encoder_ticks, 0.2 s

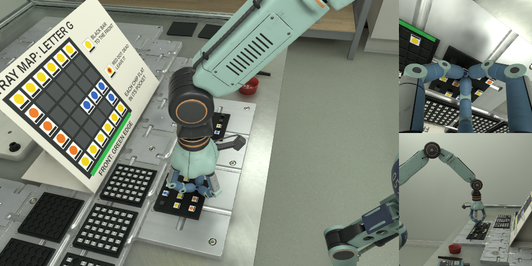R joints -2 37 91 -1 44 -71, 536 19 19, 1 -1 -100, 27 96 -1, 9, tips 0 -12 133, 11 7 133, -11 6 133. Torso joints 278. Base. Camera 508 445 606, 3 -71 -70, -100 1 -5
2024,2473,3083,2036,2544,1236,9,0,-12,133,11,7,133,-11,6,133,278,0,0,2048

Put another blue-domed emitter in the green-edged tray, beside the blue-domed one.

2048,2464,3087,2041,2548,1208,0,0,-9,131,6,4,129,-6,4,129,278,0,0,2048
